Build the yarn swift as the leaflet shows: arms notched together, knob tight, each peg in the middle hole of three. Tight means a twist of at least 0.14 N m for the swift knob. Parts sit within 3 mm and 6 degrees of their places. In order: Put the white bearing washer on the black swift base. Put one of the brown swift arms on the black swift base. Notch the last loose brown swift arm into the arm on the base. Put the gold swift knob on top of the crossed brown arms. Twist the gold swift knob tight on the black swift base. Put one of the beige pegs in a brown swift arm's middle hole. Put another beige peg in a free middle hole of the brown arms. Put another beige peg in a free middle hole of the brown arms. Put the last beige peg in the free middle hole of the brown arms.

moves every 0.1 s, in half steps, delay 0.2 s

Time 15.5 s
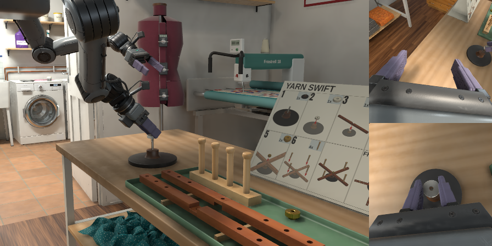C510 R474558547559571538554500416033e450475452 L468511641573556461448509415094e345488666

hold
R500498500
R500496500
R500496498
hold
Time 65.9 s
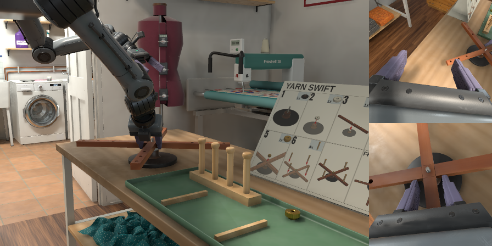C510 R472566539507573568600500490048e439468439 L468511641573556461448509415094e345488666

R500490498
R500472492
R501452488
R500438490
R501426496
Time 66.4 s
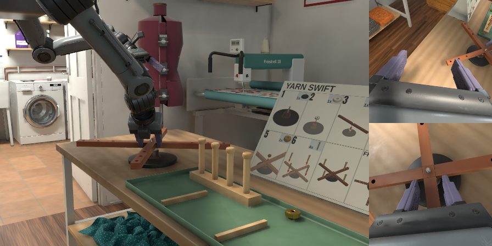C510 R472563539507573568600500490048e440465438 L468511641573556461448510415094e345488666

R500420502e532422487
R501426504
R499442504
R499464504
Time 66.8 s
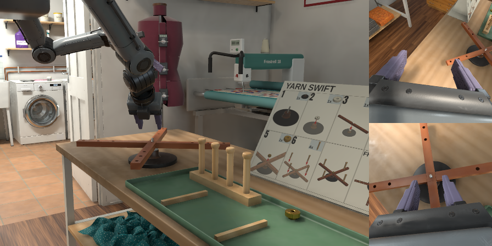C510 R472547537507573568600500490048e446450434 L468511641573556461448509415094e345488666

R500486502
hold
hold
hold
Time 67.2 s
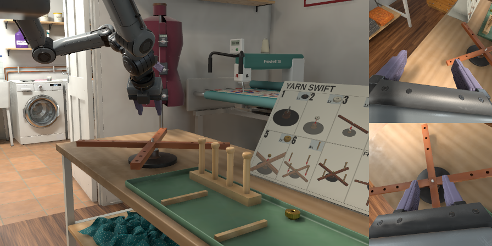C510 R472539538507573568600500490048e452439435 L468511641573556461448509415094e345488666

B500496500
B500486500
B500471500
B500458500
B500448500
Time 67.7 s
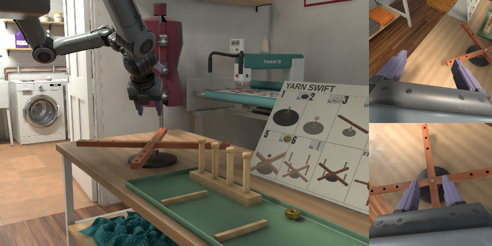C510 R472539537507573568600500490048e453439433 L469511639573556461448510415094e346488664

B500443500
B500443501
B500446501
B500453500
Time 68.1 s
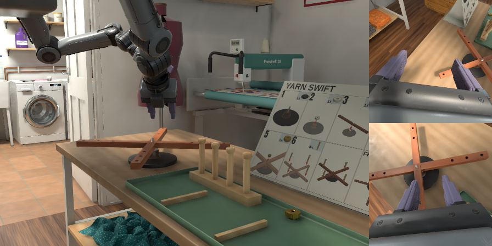C510 R484539518507573568600500490048e464439415 L481511621573556461448509415094e358488646

B500465500
B500479500
hold
hold
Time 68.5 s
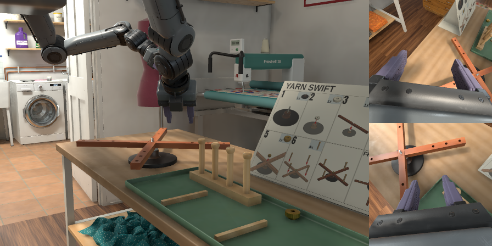C510 R496539500507573568600500490048e476439397 L492511603573556461448509415094e369488629

B500500500
hold
R503498495498500501500
R503500497497500503500
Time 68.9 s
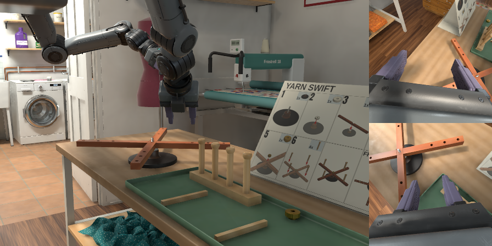C510 R497539499506573568600500490048e477439396 L493511602573556461448510415094e370488627

R505500495495500505500
R510498486492502506500e515480508
R513498480490504508500e520470511
R516498475487506509500
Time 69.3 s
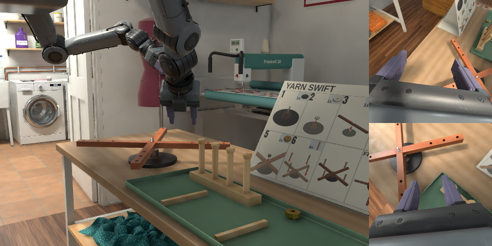C510 R497539498505575567600502490048e478438396 L493511602573556461448510415094e370488627

R520496468485508511500
R527492457481510510500e511462507 Le500500498
R533488450479512509500e507458504
R537484441479518509500e501456502 Le500500500
